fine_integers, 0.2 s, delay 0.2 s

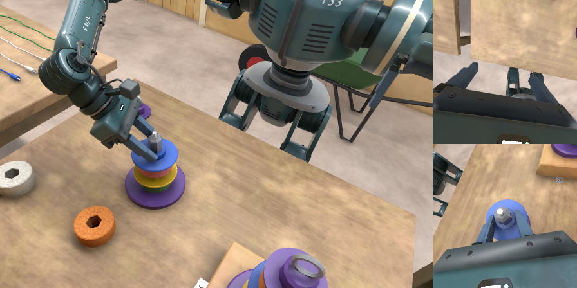R 500 -118 129, -31 60 -74, 89 45 0, 42. L 302 280 303, 0 0 -100, 0 -100 0, 110. Base. Camera 814 147 567, -65 -27 -71, -50 86 14
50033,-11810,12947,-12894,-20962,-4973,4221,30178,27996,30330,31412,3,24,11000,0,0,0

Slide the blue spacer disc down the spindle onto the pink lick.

50205,-11907,12838,-12933,-21041,-4945,5921,30274,27965,30298,31412,4,-1,11000,-6,1,1
